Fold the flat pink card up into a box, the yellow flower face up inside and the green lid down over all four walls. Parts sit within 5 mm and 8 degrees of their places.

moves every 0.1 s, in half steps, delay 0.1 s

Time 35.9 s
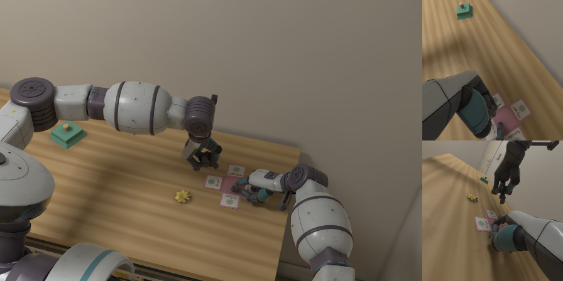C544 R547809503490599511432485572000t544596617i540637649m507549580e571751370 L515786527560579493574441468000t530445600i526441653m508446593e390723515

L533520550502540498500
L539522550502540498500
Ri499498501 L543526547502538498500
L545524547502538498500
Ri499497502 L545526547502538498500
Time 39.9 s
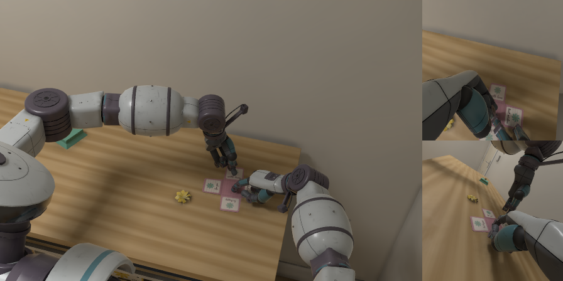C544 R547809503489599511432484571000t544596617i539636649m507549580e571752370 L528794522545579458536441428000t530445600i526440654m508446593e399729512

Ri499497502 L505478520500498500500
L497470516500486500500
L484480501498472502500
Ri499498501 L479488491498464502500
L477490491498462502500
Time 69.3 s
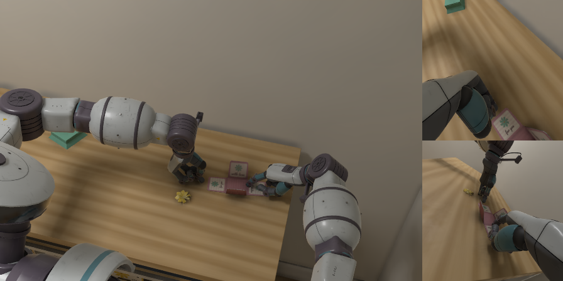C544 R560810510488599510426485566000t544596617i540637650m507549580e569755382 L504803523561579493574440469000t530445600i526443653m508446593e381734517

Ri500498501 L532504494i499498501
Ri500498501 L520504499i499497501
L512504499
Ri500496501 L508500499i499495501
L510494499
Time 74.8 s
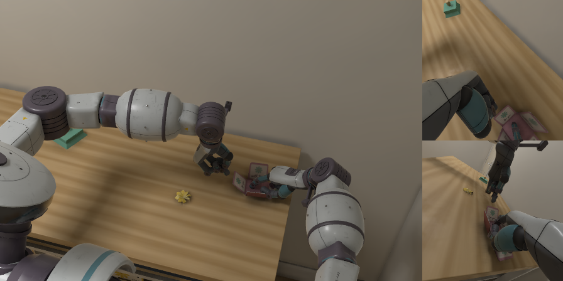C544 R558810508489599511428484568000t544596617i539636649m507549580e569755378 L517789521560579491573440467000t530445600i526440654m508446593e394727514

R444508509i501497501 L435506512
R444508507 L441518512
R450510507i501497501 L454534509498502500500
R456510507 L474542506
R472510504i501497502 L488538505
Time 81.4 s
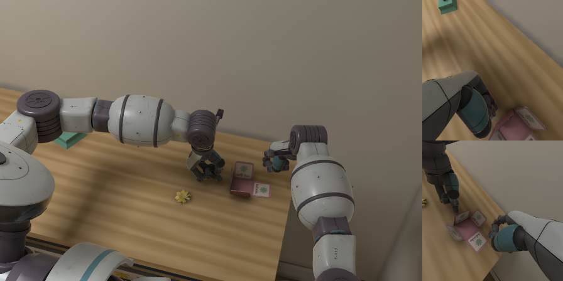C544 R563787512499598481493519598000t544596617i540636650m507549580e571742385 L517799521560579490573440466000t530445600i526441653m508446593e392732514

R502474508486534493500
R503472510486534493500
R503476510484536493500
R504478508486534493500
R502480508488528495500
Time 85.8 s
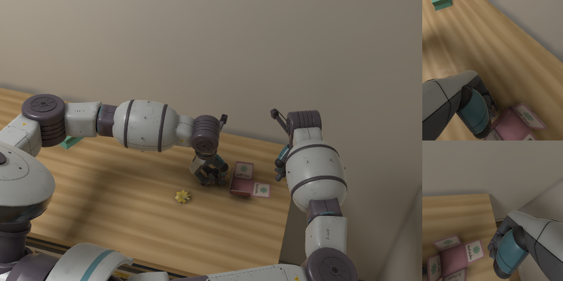C544 R564793513450585485574551543000t530554600i526559653m508555593e569743395 L520803520560579489572440465000t529446600i526442653m508446593e395734513

R504528498499536514500
R504530496499536514500i500501500
R502540496499532512500 Li499494502
R502550498499524508500
R502548500500516504500i500498500
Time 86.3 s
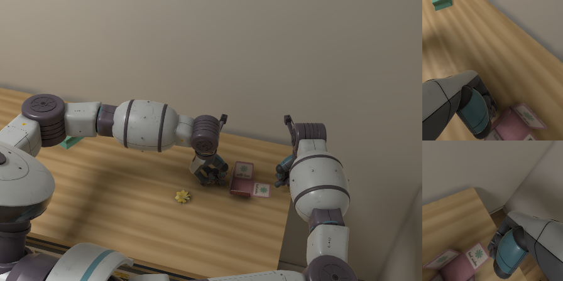C544 R564803513440580499578559522000t530554600i526560653m508555593e569747392 L520803520560579489572440465000t530446600i526442653m508446593e395734513

R502532500500506502500 Li499494502
R500512500i500499500
Ri500501501
hold
R500502502 Li499493502
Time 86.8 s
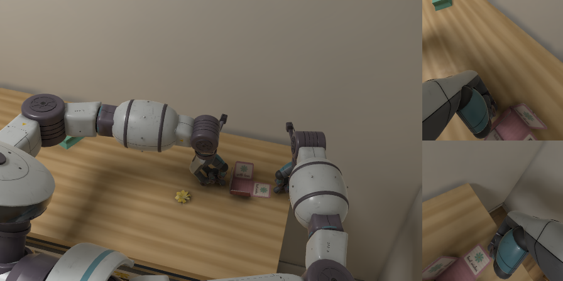C544 R564805513439579500578559521000t530554600i526559653m508555593e569748391 L520802520560579489572440465000t530446600i526441653m508446593e395734513

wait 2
R496502502i499502500 L508502499i498493502
R492504502500498500500 L514502497500496500500
R490504503 L520502495
R490504503500498500500i499503501 L522504495
R490504503 L522504497i499496501
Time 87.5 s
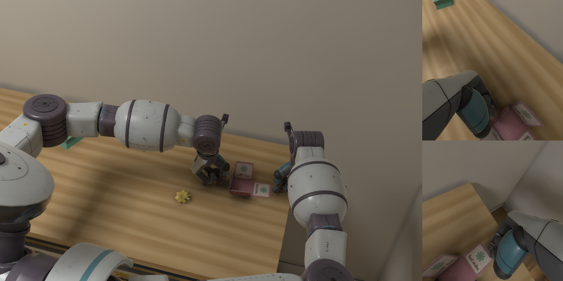C544 R563805513439579500577559522000t530553600i526559653m508555593e569749392 L522802520561579490573440466000t530445600i525438654m508446593e398734512

R490504503 L518506499i499497501
R490504503 L514506499
R490504503 L510504499i499497501
Li499497501
R496504502 Li499498500
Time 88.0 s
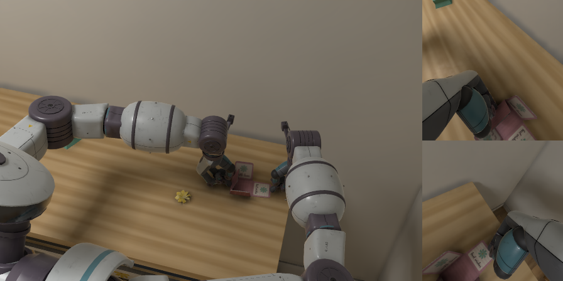C544 R561805513439580500578559522000t530554600i526560654m508555593e569749392 L525802519561579490573440466000t530445600i525438654m508446593e400734511

R498500502 L504506500i500499500
R496492502
R494482502e502488502
R492472501i500499500e504482504 Li499494502
R486466501i500497499 L502504500i499495502
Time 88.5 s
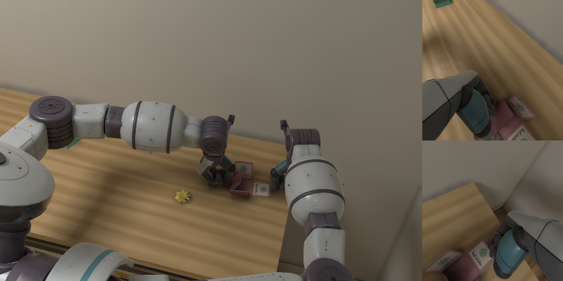C544 R560803514439580499578559522000t530554600i525564655m508555593e569747392 L525802519560579490573440466000t530445600i526438654m508446593e400734511

R480466503 Li499497501
R470466506i500497499 Li500501499
R460470508i500497499 L500506500
R448478509 L500504500i500501499
R442490510i501496499 L500502502i500499500
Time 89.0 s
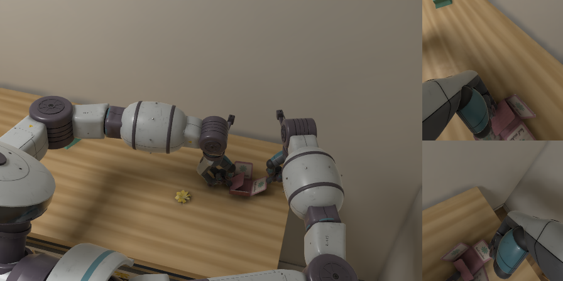C544 R554793514440580500578559522000t530554600i525562654m508555593e569745394 L525802519560579490573440466000t530446600i526440654m508446593e400735511

R446500509i500499500 L498500502
R450512509i499500500 L498500502
R460518506i500498499 L496498502
R468522506i500499500
R476520503 L498500500
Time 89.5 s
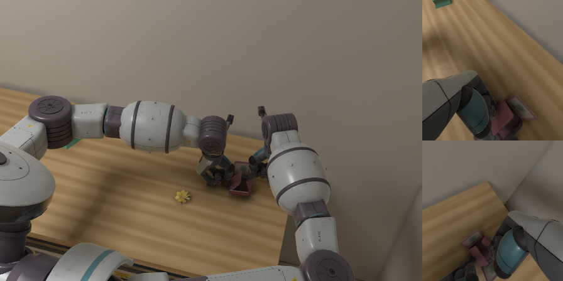C544 R542795516439580499577559522000t530554600i526558653m508555593e568747397 L524802520560579490573440466000t530446600i526440654m508446593e399734511

R482516503i500502501
R484520503 Li500499500
R484526503e497506508
R486528503e498504504
R494524502
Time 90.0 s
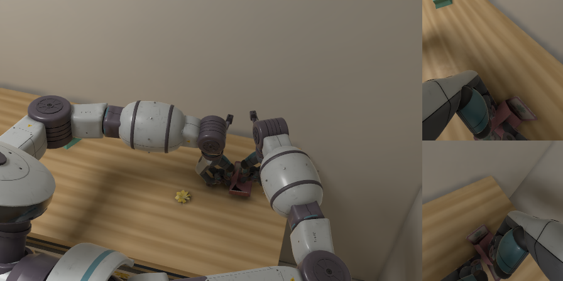C544 R537800517439579499577560522000t530554600i526560654m508555593e567749398 L524802520560579490573440466000t530446600i526440654m508446593e399734511

R496522500 Li499498501
R498516500500500500500
R498510500 Li500499500
Ri499500500 Li500501500
R500496500i499501500
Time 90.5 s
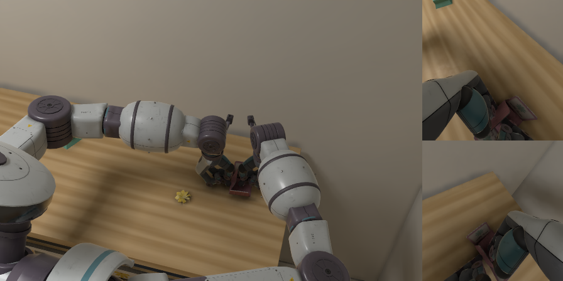C544 R536804518439579499577559522000t530554600i526558653m508555593e567750398 L524802519561579490573440466000t530446600i526440654m508446593e399734511

R502486498
R508474498 L500500500
R512468497i500501500 L498498500i500501500e500494500
R520466497 L494498500e496490502
R530468494 L490498503
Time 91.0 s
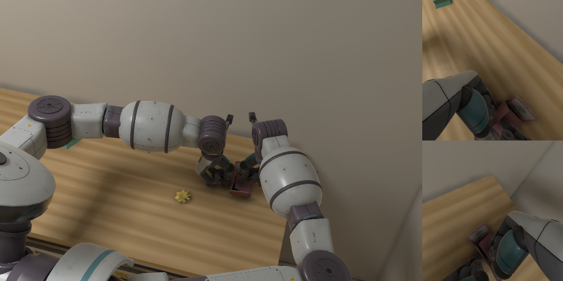C544 R538798517439579499577559522000t530554600i526559653m508555593e567748397 L524802520560579490573440466000t530445600i526440654m508446593e399733511

R542476491 L482496503
R552480493 L476484503
R560476490 L464462506
R563464488 L456438509
R565454488 L454418509
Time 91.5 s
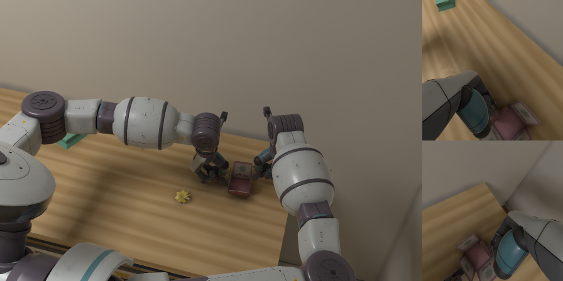C544 R551792515439579499577560522000t530554600i526559653m508555593e569745394 L518797521561579491573440466000t530446600i526440654m508446593e391729515

R561450488e508470494 L458414507
R548460491e506476496 L466426506
R532470494 L478446505
R514486499 L490470503
hold
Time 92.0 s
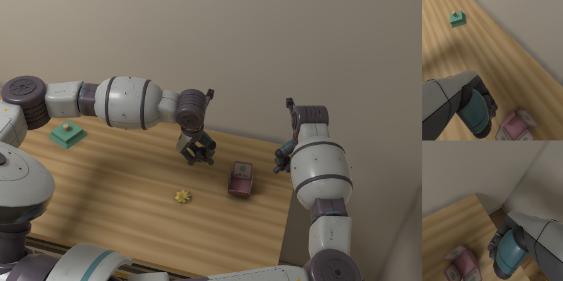C544 R563781513439579499577560522000t530554600i526559653m508555593e570740393 L509779522561579491573440466000t530446600i526440654m508446593e384721517

R500502500
hold
Li500499500
Lt500499505i498490503
Lt498509534i497470505
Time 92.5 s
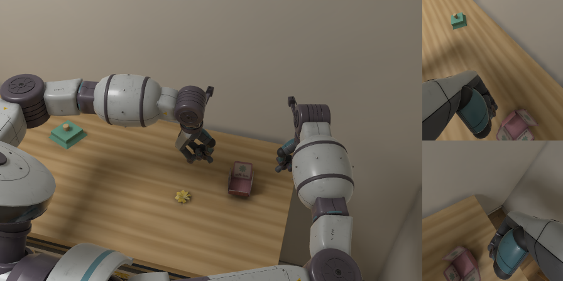C544 R563781513439579499577559522000t530554600i526559653m508555593e570740393 L509778522560579490573440466000t530446601i525438654m508446593e384721517

Lt494538552i496447502
Lt493560543i498448499
Lt495557517
Lt498531500i500478495
Lt499513497i499487496
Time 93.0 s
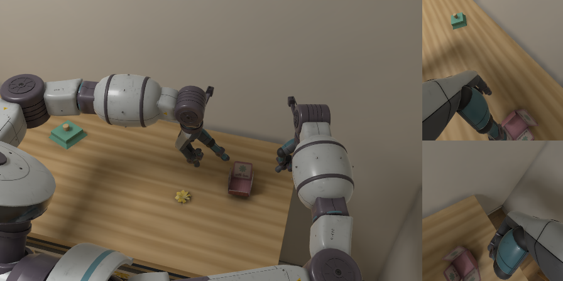C544 R563781513439579499577559522000t530554600i526559653m508555593e570740393 L509778522560579490573440466078t522510653i522378655m508446593e384721517

hold
hold
Rt500502502i499505502
Rt499500518i497522505
Rt495480545i496539505
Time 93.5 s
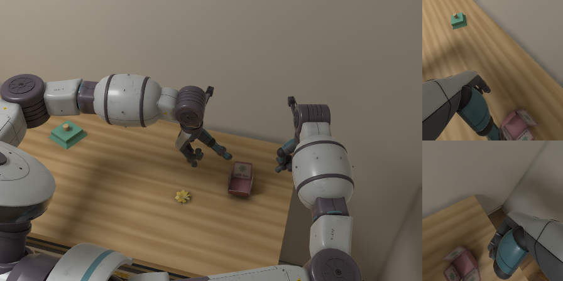C544 R563781513439579499577559522000t530555605i525566656m508555593e570740393 L509778522560579490573440466083t521513652i521375654m508446593e384721517

Rt493445549i497558499
Rt494439530
Rt497457507i500531494
Rt499479498
Rt499491498
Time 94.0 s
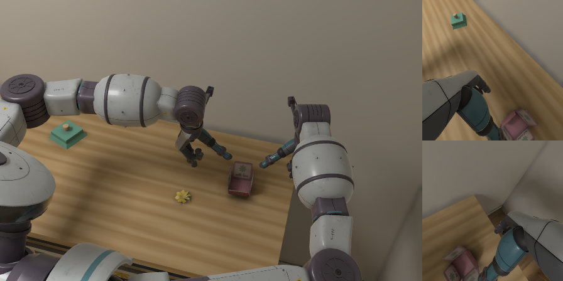C544 R563781513439579499577559522080t522491653i522628653m508555593e570740393 L509778522560579490573440466083t521513652i521375654m508446593e384721517

hold
L500500500500502500500t500494501i500502500
R500502500506496502500 L496500498502508504500t500491501i500505500
R498506500514490503500 L492500499506514506500t500489501i500507500
R498510498522484507500 L488498495510524507500t500490500i500506498
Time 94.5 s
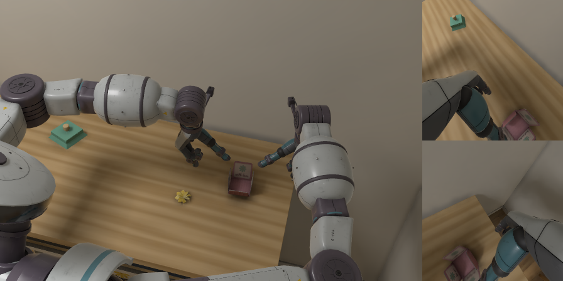C544 R563782513439579500576559527086t521486652i522630653m508555593e570741391 L508778522558580489572442461070t522504653i521383656m508446593e384720517

R498510498529482508500 L484498493513530509500t500490500i500505498
R498512498533480508500 L480500493515534511500t500490500i500505499
R498512500535480508500 L480500493515534513500t500490499i500507500
R498514500535478510500 L480500493515534513500t500490495i500510496
R498512500535478510500 L481502491515534511500t502489487i501511490
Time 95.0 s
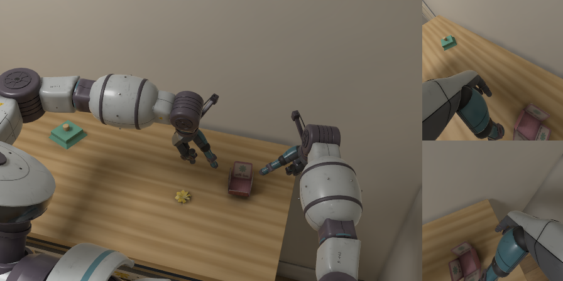C544 R562785513432573509564553556086t521486652i522630653m508555593e572745379 L503778520546587484562456435047t522487652i522396653m508446593e381715517

R498514498535478510500 L481504491515536511500t502490484i501507490
R496512500535480510500 L479502491515536513500t501495490i501504492
R498514500535480510500 L479500491515534513500t500498495i501503492
R498516500535478510500 L479502491515534511500t498499498
R498520502535478510500e495522482 L479504491515536511500t500500499
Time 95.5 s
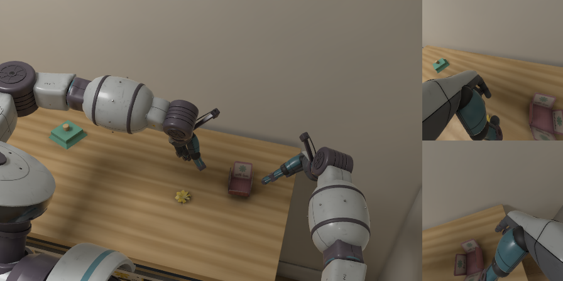C544 R561788513425564515547537580086t521486652i522630653m508555593e571750370 L497779517531594484542472414032t523477636i524406638m508446593e378710517

R498522502533478510500 L477504491515536511500
R500524502533480510500 L477506489515534511500
R500530500533480510500 L477508487515534511500
R500534500533478508500 L477508489515534513500e486472499
R500536500533478508500 L475508490515534513500
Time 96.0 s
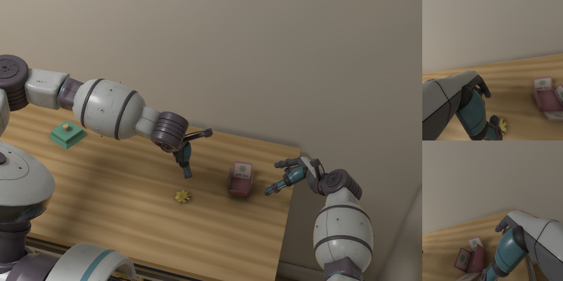C544 R560794514417553517528514595086t521486652i522630653m508555593e569760370 L491781515517598490515488402032t524478636i524406637m508446593e374705517

R500532502527482508500 L473512488515536511500
R500528502520488507500 L471518486515536511500
R500514502512494503500 L469522486515534511500
R500506498 L469528486515532511500
L473528488511526509500
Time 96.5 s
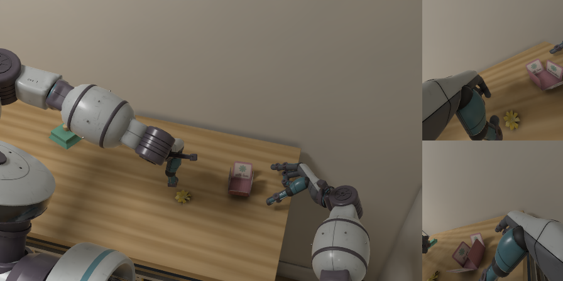C544 R560799514414547517519499598086t521486652i522630653m508555593e565769373 L482787512503600502482503402032t524478636i524406637m508446593e369701518

L479526489506520508500
L486518493504512504500
L490512497502506502500
hold
hold
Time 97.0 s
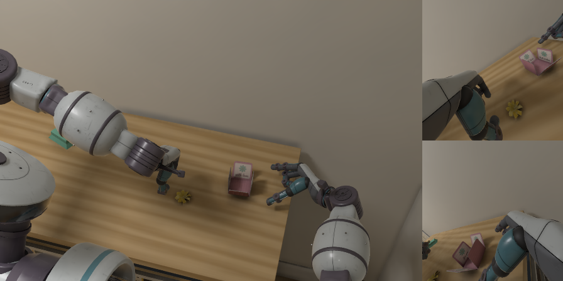C544 R560799514414547517519500598086t521486652i522630653m508555593e565769373 L479790511501600505474505404032t524478636i524406637m508446593e367702518

L500500500500500500500
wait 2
L522514493500502500500
L543532487
L553550485498502500500
L545556489498502500500
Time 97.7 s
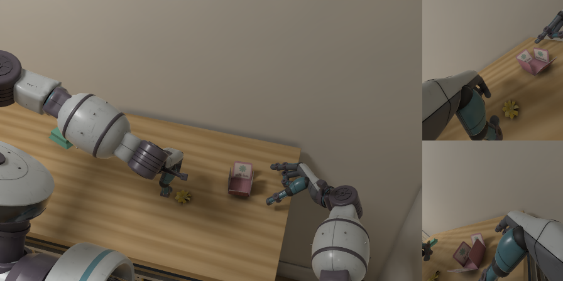C544 R560799514414547517519500598086t521486652i522630653m508555593e565769373 L484794509501600505473505404032t524478636i524406637m508446593e374706518

L526548494
L506534498
R498498500 L498522498
L498518498
L500514500
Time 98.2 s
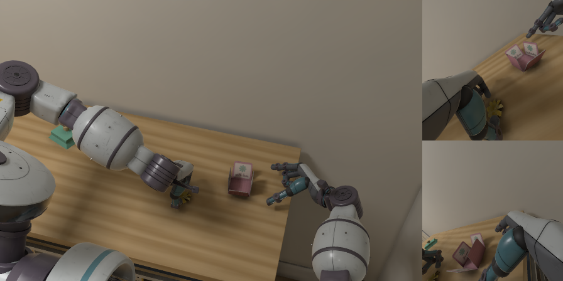C544 R560799514414547517519500598086t521486652i522630653m508555593e565769373 L489804508501600504472504404032t524478636i524406637m508446593e379712517

L502512502
L500508500
L500506500
hold
hold
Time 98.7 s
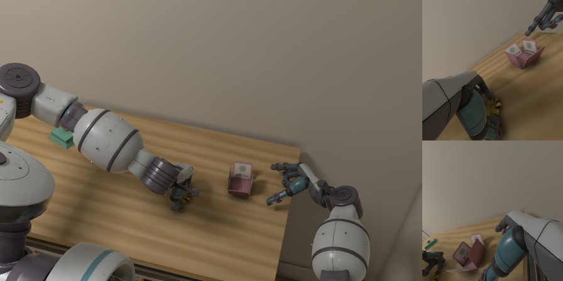C544 R560799514414547517519500598086t521486652i522630653m508555593e565769373 L489806508501600504472504404032t523477635i524406637m508446593e379713517

L500506500t501499498i501502498
L500508500t501495498i501505498
L500508500i501505498
L500506502i500504499
Li500505500
Lt500498500i500505500
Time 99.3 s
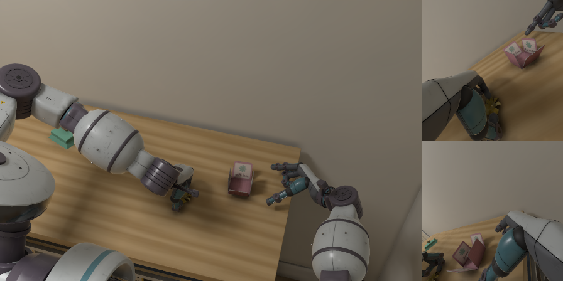C544 R560799514414547517519500598086t521486652i522630653m508555593e565769373 L489807508501600504472504404024t524473633i525412635m508446593e379713517

Lt500496500i501505500
Lt500499500i500501500m500500499
Li500501499m500500496
hold
Lt500499500m500500496
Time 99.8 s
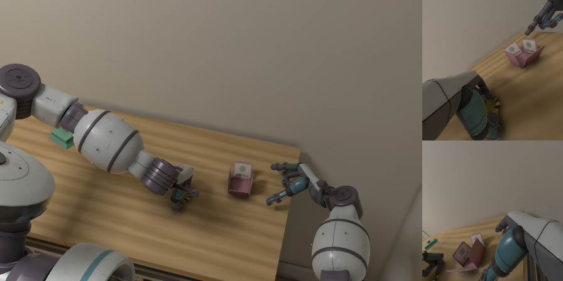C544 R560799514414547517519500598086t521486652i522630653m508555593e565769373 L489807508501600504472504404023t524472633i525414635m508446589e379713518

Lt500498500i500502500m500500496
hold
L498496500
L498488500
L500474502
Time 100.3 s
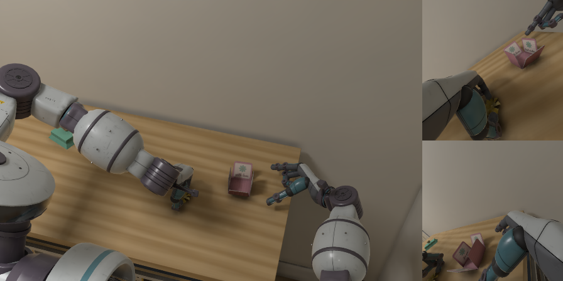C544 R560799514414547517519500598086t521486652i522630653m508555593e565769373 L489806508501600504472504404022t524472633i525414635m508446586e379713518

L504460502500502500500e500468496
L523446509498506500500t500498499i500503499
L545440517496512502500
L562444526494516502500
L572446532494520502500
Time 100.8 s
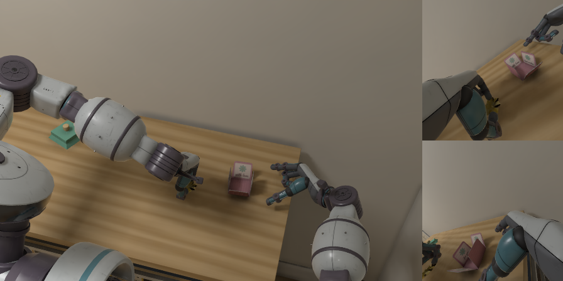C544 R560799514414547517519500598086t521486652i522630653m508555593e565769373 L497793511500600501465501406021t524471633i525415635m508446586e381705516

L578454533494520502500
L580462535496520502500
R500500500 L582470535496520500500
L578478533496518500500
L564486528496512498500
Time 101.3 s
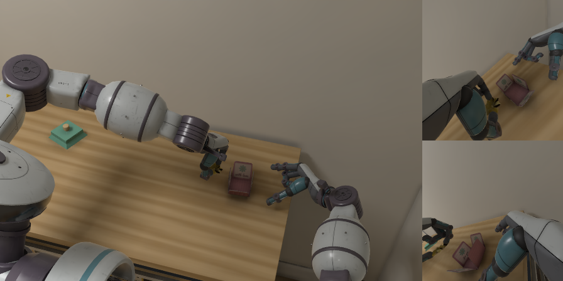C544 R560799514414547517519500598086t521486652i522630653m508555593e565769373 L517784519497600497449496414020t524470633i525415635m508446586e392704513

L547494519498508498500
L529498512
L516500505
L506500504
hold
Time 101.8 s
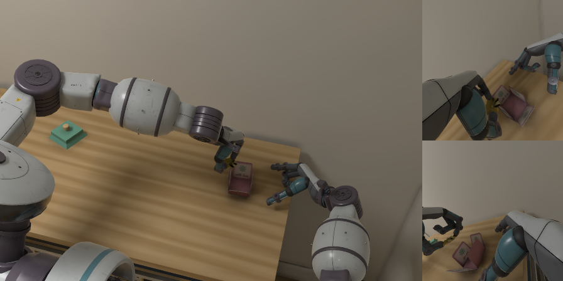C544 R560799514414547517519500598086t521486652i522630653m508555593e565769373 L524783523497600496446495416020t524470633i525415635m508446586e397706511

hold
L500500500500502500500
hold
L500500500500500500500
L502500500
L524504493
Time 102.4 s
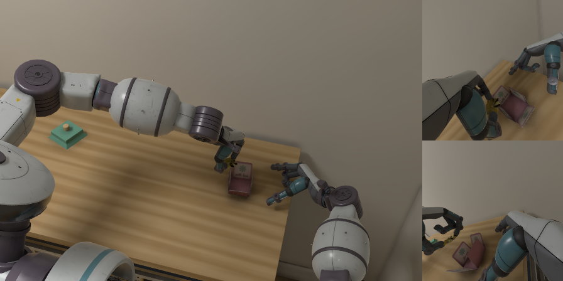C544 R560799514414547517519500598086t521486652i522630653m508555593e565769373 L524783523497600496446495416020t524470633i525415635m508446586e397706511

L545508485
L553522481
L543534483500502500500e539540488
L525542490e522560497
L508544498500500500500e504572504
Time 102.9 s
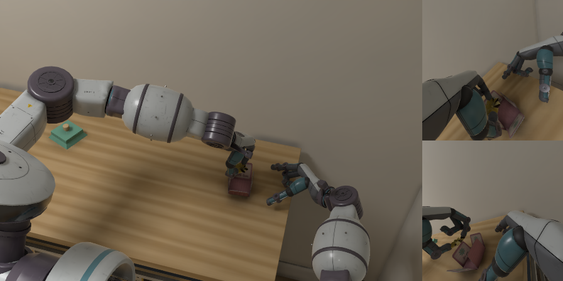C544 R560799514414547517519500598086t521486652i522630653m508555593e565769373 L534788519497600496445495416020t524470633i525416635m508446586e407714508

L500540502e498568504
L498544500e492570504
L500538498e498564500
L500540498e500548498
L500532500e502526498
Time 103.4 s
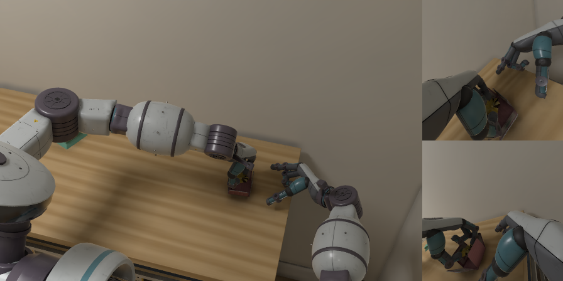C544 R560799514414547517519500598086t521486652i522630653m508555593e565769373 L534798519497600495446495416019t524470633i525416635m508446586e406730509

L498530498
L500522498
L500518500
L500514500e502520498
L500510500e500526498
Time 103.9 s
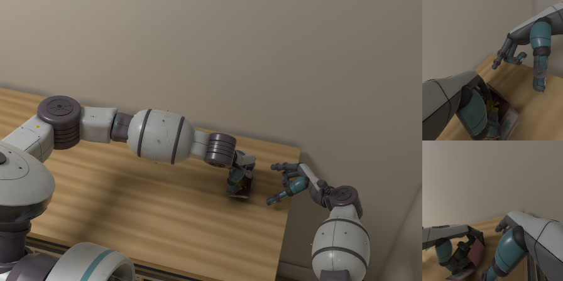C544 R560799514414547517519500598086t521486652i522630653m508555593e565769373 L534805519497600496446495416019t524470633i525416635m508446586e406734508

hold
hold
hold
hold
Lt500499500i500501500
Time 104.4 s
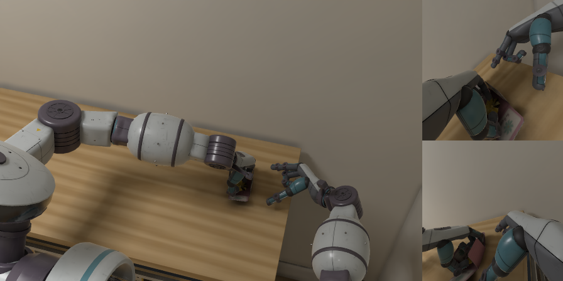C544 R560799514414547517519500598086t521486652i522630653m508555593e565769373 L534806519497600496446495416019t524470633i525416635m508446586e406736508

Lt500501500i500501500
Li500499500
hold
Lt500501500i500498500
Lt500502500i500498500
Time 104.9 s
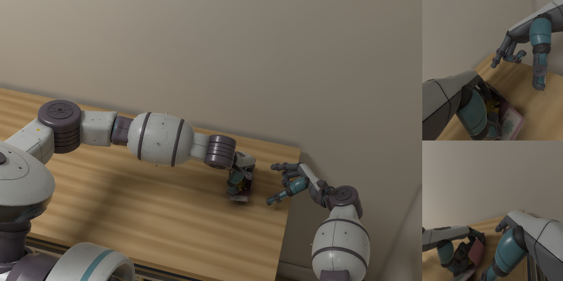C544 R560799514414547517519500598086t521486652i522630653m508555593e565769373 L534806519497600496446495416021t524471633i525415635m508446586e406736508

Lt500503500i500497500
Lt500503500i499497500
Lt500501500i499497500
hold
hold
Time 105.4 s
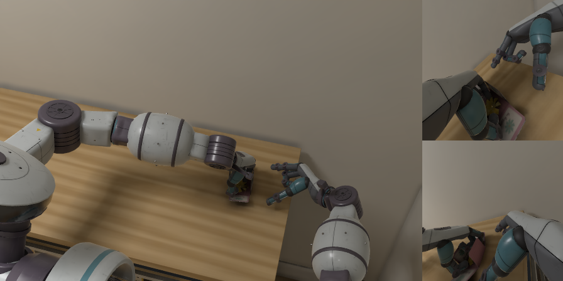C544 R560799514414547517519500598086t521486652i522630653m508555593e565769373 L534806519497600496446495416026t524474633i525411635m508446586e406736508

hold
L500496500
L500492500i500500499
L500486502i500501500
L500482500
L500474500i500500501m500500502
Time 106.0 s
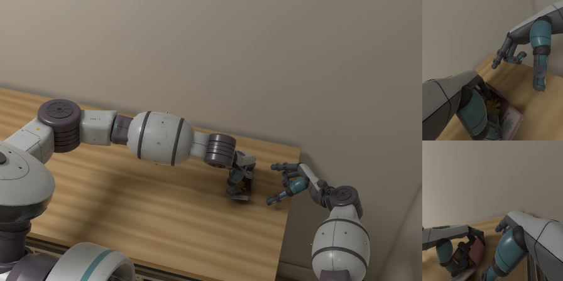C544 R560799514414547517519500598086t521486652i522630653m508555593e565769373 L534804519497600496446495416026t524474633i525411635m508446586e406734508

L500466500t500499500m500500504
L500458500i500499500m500500505
L500454500m500500504
L500450500m500500503
L500450500
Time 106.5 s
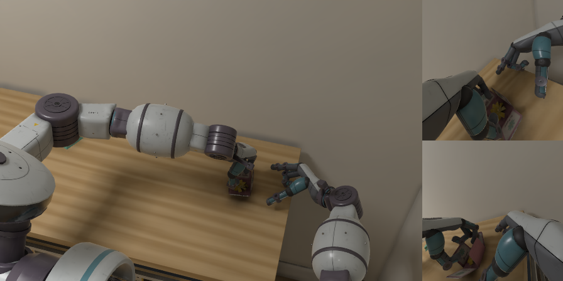C544 R560799514414547517519500598086t521486652i522630653m508555593e565769373 L534794519497600496446495416025t524473633i525410635m508446591e405728509

L494454502498498498500
L482460505496492492500
L466472508495486484500
L455488511493480478500
L449504511492478474500
